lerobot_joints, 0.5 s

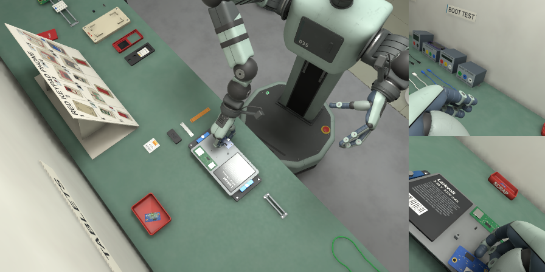R joints 128 13 46 112 44 15 18, 519 -57 868, 1 22 -98, 98 -18 -3, 13, tips 15 22 91, 15 56 92, 6 38 52, -9 36 47. L joints 159 62 82 143 82 -1 66, 417 194 1158, 59 -65 -48, -69 -72 11, 81, tips 13 10 103, 18 -89 104, 3 -89 105, -11 -90 102. Torso joints 643. Base. Camera 883 170 1911, -30 -26 -92, -62 78 -2
{"right_j1.pos": 127.8, "right_j2.pos": 13.2, "right_j3.pos": 46.1, "right_j4.pos": 112.0, "right_j5.pos": 44.2, "right_j6.pos": 14.6, "right_j7.pos": 18.4, "right_grip.pos": 16, "right_thumb_x.pos": 14.7, "right_thumb_y.pos": 21.6, "right_thumb_z.pos": 90.9, "right_index_x.pos": 14.7, "right_index_y.pos": 55.6, "right_index_z.pos": 91.5, "right_middle_x.pos": 5.5, "right_middle_y.pos": 38.1, "right_middle_z.pos": 52.4, "right_ring_x.pos": -8.5, "right_ring_y.pos": 35.6, "right_ring_z.pos": 46.7, "left_j1.pos": 159.3, "left_j2.pos": 61.9, "left_j3.pos": 82.2, "left_j4.pos": 143.3, "left_j5.pos": 81.5, "left_j6.pos": -0.6, "left_j7.pos": 65.7, "left_grip.pos": 100, "left_thumb_x.pos": 12.6, "left_thumb_y.pos": 10.3, "left_thumb_z.pos": 103.3, "left_index_x.pos": 17.7, "left_index_y.pos": -89.0, "left_index_z.pos": 104.3, "left_middle_x.pos": 3.4, "left_middle_y.pos": -89.5, "left_middle_z.pos": 105.3, "left_ring_x.pos": -10.6, "left_ring_y.pos": -90.1, "left_ring_z.pos": 102.1, "t1.pos": 643.0, "forward.pos": 0.0, "left.pos": 0.0, "turn_left.pos": 0.0}

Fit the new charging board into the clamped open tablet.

{"right_j1.pos": 126.0, "right_j2.pos": 14.6, "right_j3.pos": 45.8, "right_j4.pos": 111.4, "right_j5.pos": 42.6, "right_j6.pos": 14.7, "right_j7.pos": 19.4, "right_grip.pos": 0, "right_thumb_x.pos": 14.7, "right_thumb_y.pos": 24.8, "right_thumb_z.pos": 88.7, "right_index_x.pos": 15.5, "right_index_y.pos": 50.3, "right_index_z.pos": 89.4, "right_middle_x.pos": 5.6, "right_middle_y.pos": 38.1, "right_middle_z.pos": 52.3, "right_ring_x.pos": -8.5, "right_ring_y.pos": 35.6, "right_ring_z.pos": 46.6, "left_j1.pos": 159.3, "left_j2.pos": 61.9, "left_j3.pos": 82.1, "left_j4.pos": 143.3, "left_j5.pos": 81.5, "left_j6.pos": -0.5, "left_j7.pos": 65.7, "left_grip.pos": 100, "left_thumb_x.pos": 12.6, "left_thumb_y.pos": 10.3, "left_thumb_z.pos": 103.3, "left_index_x.pos": 17.7, "left_index_y.pos": -89.0, "left_index_z.pos": 104.3, "left_middle_x.pos": 3.4, "left_middle_y.pos": -89.5, "left_middle_z.pos": 105.3, "left_ring_x.pos": -10.6, "left_ring_y.pos": -90.1, "left_ring_z.pos": 102.1, "t1.pos": 643.0, "forward.pos": 0.1, "left.pos": 0.0, "turn_left.pos": 0.0}
